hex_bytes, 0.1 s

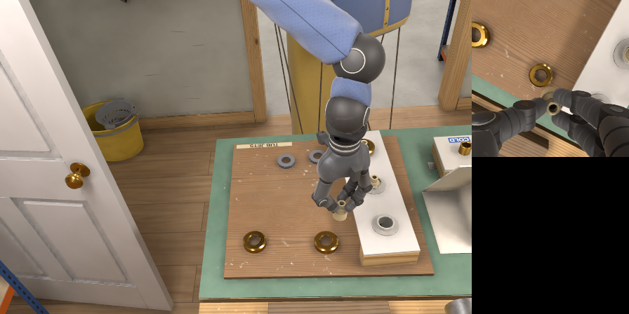R 129 822 638, -1 100 1, 92 1 40, 5, tips 0 -15 176, 15 12 178, -15 13 178. Base. Camera 1880, -9 71 70, 99 13 0

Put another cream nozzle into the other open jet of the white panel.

7A590F7FD800800800FFF800800800800800800800800800800800800
